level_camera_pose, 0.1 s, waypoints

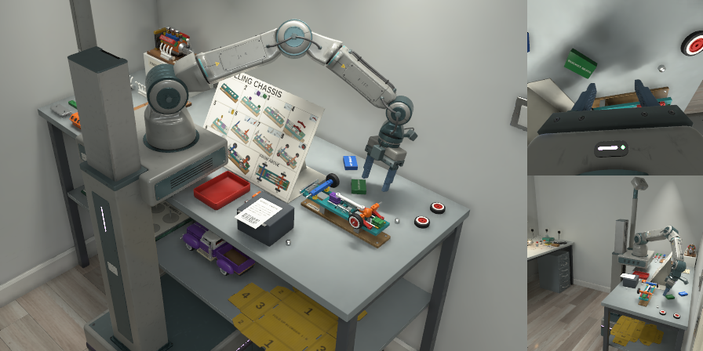R 328 1055 1503, -22 96 -14, 60 2 -80, 71. Base. Camera 1134, 0 57 82, 100 0 0
R582764626478596486560502420071 B500500500

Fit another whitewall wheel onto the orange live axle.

R596766622513599489543484411071
